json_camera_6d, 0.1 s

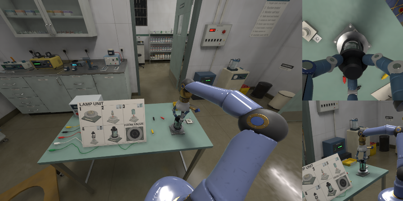R 199 119 700, -1 81 59, -93 21 -30, 39, tips 0 -27 147, 24 14 146, -24 14 146. Camera 1467, 0 -81 -59
{"arm": {"position": [0.199, 0.119, 0.700], "rotation": [0.363, 0.551, -0.751, -0.932, 0.209, -0.298], "gripper": 0.039, "thumb": [0.000, -0.027, 0.147], "index": [0.024, 0.014, 0.146], "middle": [-0.024, 0.014, 0.146]}}

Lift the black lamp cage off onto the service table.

{"arm": {"position": [0.199, 0.119, 0.700], "rotation": [0.365, 0.551, -0.750, -0.931, 0.210, -0.299], "gripper": 0.031, "thumb": [0.000, -0.022, 0.147], "index": [0.020, 0.012, 0.146], "middle": [-0.020, 0.012, 0.146]}}
